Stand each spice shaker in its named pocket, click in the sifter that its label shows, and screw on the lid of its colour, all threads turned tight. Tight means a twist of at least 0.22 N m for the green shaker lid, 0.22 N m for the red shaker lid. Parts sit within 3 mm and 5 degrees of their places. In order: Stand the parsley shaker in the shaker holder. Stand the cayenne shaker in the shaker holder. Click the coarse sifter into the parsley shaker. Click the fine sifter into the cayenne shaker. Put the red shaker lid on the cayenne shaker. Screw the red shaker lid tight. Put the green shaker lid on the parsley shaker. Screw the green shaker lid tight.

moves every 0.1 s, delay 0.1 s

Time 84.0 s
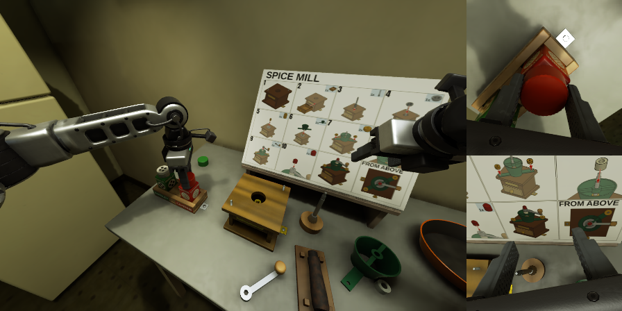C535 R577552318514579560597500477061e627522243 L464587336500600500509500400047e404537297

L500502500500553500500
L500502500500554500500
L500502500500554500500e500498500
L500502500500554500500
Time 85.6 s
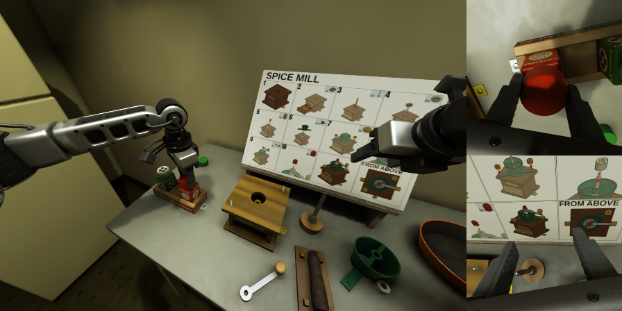C535 R577553318514579560597500477061e627522243 L464588336500600501438500578047e404537297

L500501500
hold
L500500500500496500500
L500500500500478500500e501496501
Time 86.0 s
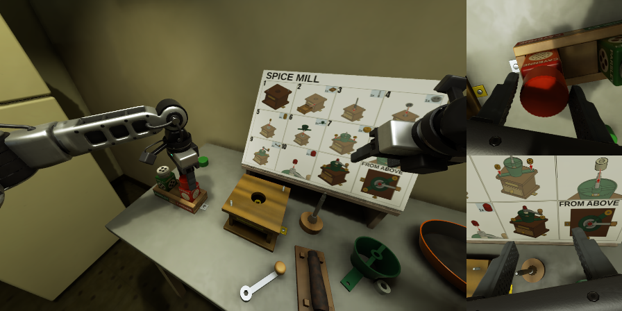C535 R577553318514579560597500477061e627522243 L464588336500600500437500578057e404537297

L500500500500459500500
L500499500500449500500
L500499500500447500500
L500500500500447500500
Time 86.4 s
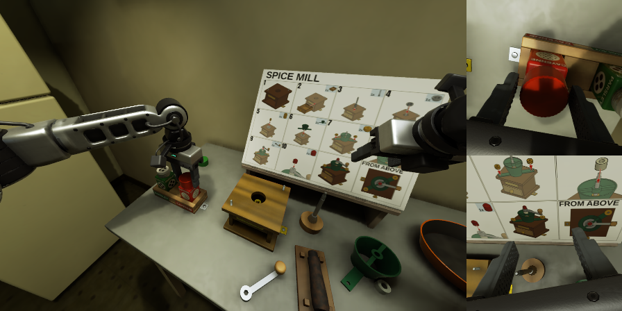C535 R577552318514579560597500477061e627522243 L464587336500600500407500537057e404536297

L500500500500447500500
L500500500500447500500
L500500500500447500500
L500500500500447500500
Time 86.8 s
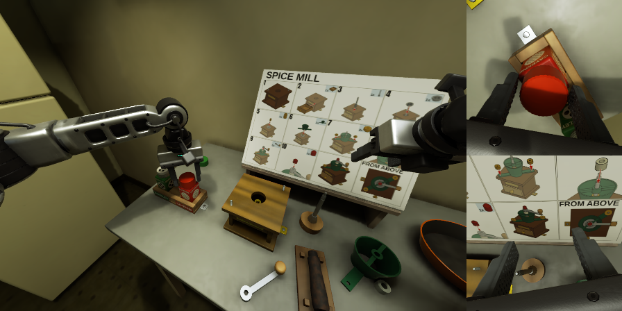C535 R577552318514579560597500477061e627522243 L464587336500600500405500469057e404537297

L500500500500447500500
L500500500500447500500e500499500
L500500500500447500500
L500500500500447500500
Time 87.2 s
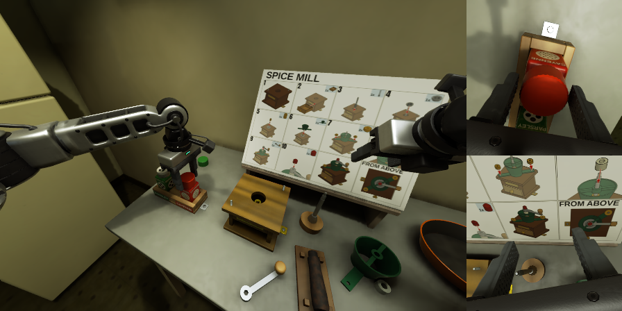C535 R577553318514579560597500477061e627522243 L464588336499600500464499407057e404537297

L500500500500447500500
L500500500500447500500
L500500500500447500500
L500500500500447500500e498497499
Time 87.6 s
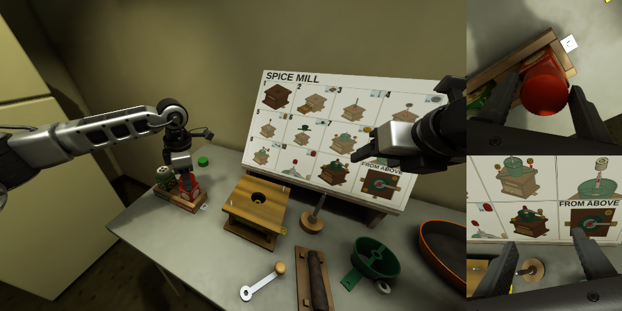C535 R577553318514579560597500477061e627522243 L464588336500600499541499409057e404538297

L500500500500447500500
L500499500500447501500
L500500499500447501500
L500500500500447500500
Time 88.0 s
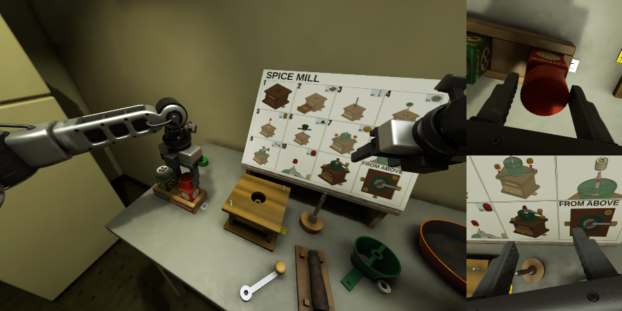C535 R577552318514579560597500477061e627522243 L464587336500600499594500465057e404537297

L500500500500447500500
L500500500500447500500
L501500500500447500500
L500500500500447500500
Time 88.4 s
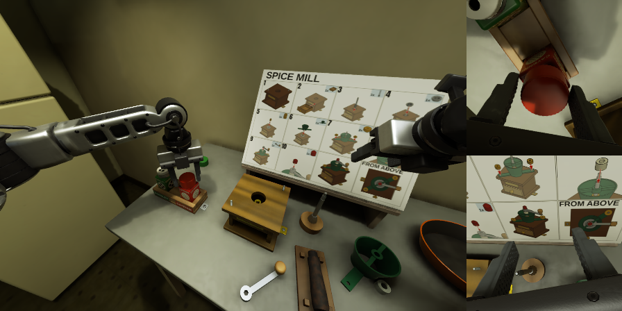C535 R577552318514579560597500477061e627522243 L464587336500600500591500542057e404538297

L500500500500447500500
L500500500500447500500
L500500500500447500500e500498500
L500500500500447500500
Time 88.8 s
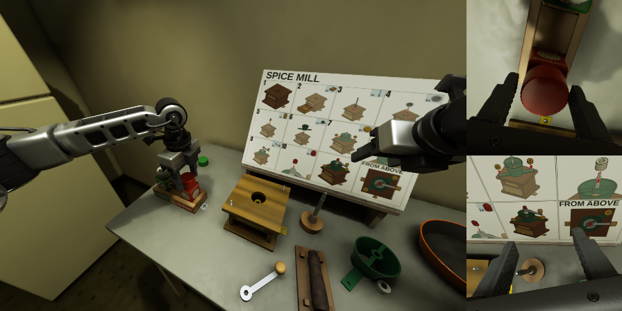C535 R577552318514579560597500477061e627522243 L464587336501600500533500594057e404539297

L500500500500451500500
L500500500499469500500
hold
hold
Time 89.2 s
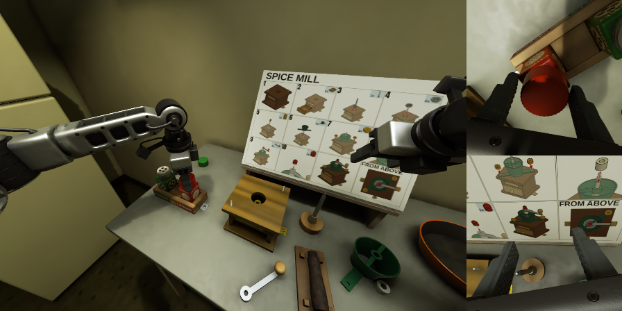C535 R577553318514579560597500477061e627522243 L464588336500600500469500595057e404539297

L500500500500500500484
hold
hold
hold
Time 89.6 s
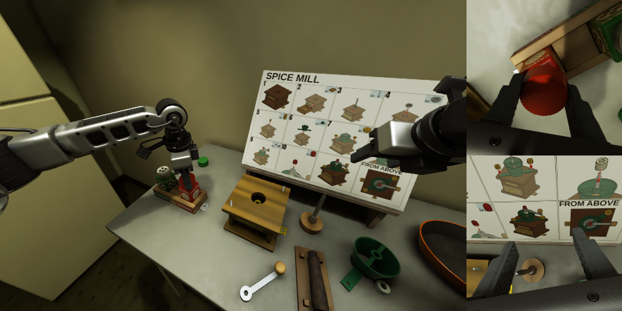C535 R577553318514579560597500477061e627522243 L464588336501600500467500594046e404539297

hold
L500500500500500500493
L500500500500500500504
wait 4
L500500500500522500500
L500500500500544500500
L500500500500552500500
L500500499500553500500
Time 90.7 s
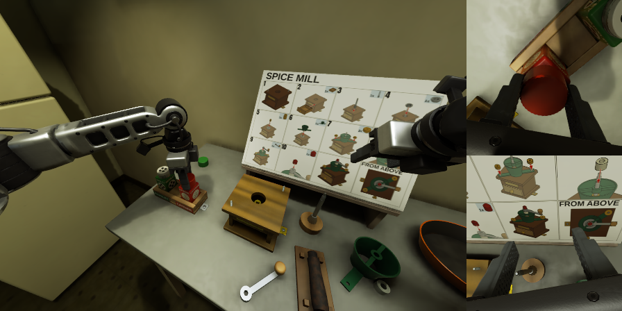C535 R577553318514579560597500477061e627522243 L464588336501600500499500600046e404539297

L500500499500553500500
L500501500500553500500
L500501500500553500500
L500500500500553500500e501496501
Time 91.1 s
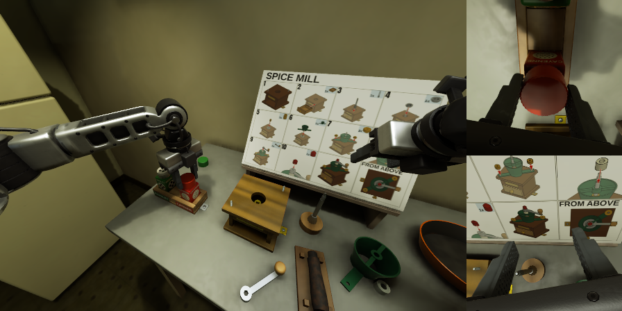C535 R577553318514579560597500477061e627522243 L464588336500600500562500578046e404539297

L500500499500553500500
L500500500500553500500
L500500500500553500500
L500500500500553500500
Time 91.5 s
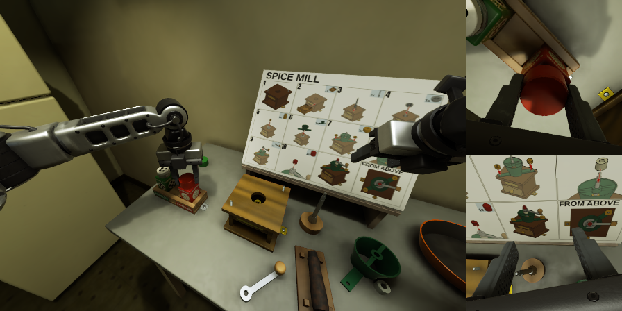C535 R577553318514579560597500477061e627522243 L464588336500600500600500501046e404538297

L500500500500553500500
L500500500499553500500
L500500500499553500500
L500500499500553500500
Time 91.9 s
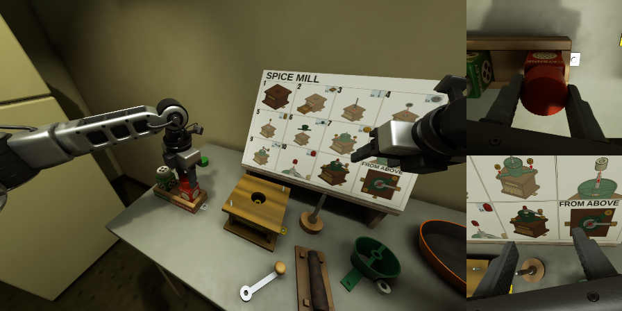C535 R577553318514579560597500477061e627522243 L464588336500600500577500437046e404538297

L500500499500553499500
L500500499499553500500e501496501
L500500500499552500500
L500500500499552500500
